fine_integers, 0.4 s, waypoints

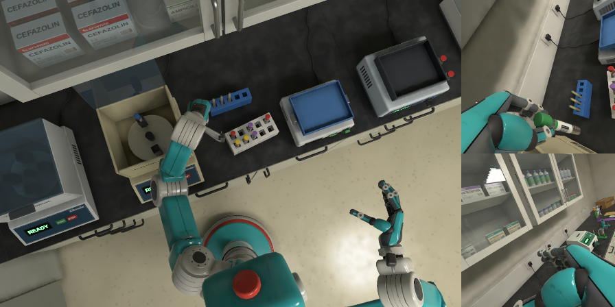R 309 -90 565, 38 90 -24, 92 -39 1, 63, tips 10 -8 81, 14 69 82, 3 70 83, -8 70 80, -19 69 68. L 373 293 334, 0 0 -100, -97 -23 0, 9, tips 9 -23 83, 14 -42 84, 3 -40 83, -6 -26 44, -14 -26 39. Camera 177 133 1251, 15 6 -99, 42 -91 0
30913,-8963,56546,-16983,-11436,-13483,6340,983,-762,8133,1394,6942,8211,259,6984,8272,-829,7006,8028,-1858,6864,6761,37343,29278,33389,24650,-19471,72,862,913,-2262,8272,1376,-4250,8415,260,-3978,8289,-632,-2627,4380,-1406,-2568,3906

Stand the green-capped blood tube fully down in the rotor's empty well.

30823,-8817,56566,-16977,-11439,-13500,6340,982,-761,8133,1394,6941,8211,259,6984,8273,-830,7005,8029,-1858,6863,6762,29260,39375,34439,22615,-19780,-31,0,971,-2655,8177,1342,-3874,8358,263,-3971,8226,-633,-2630,4387,-1363,-2628,3942
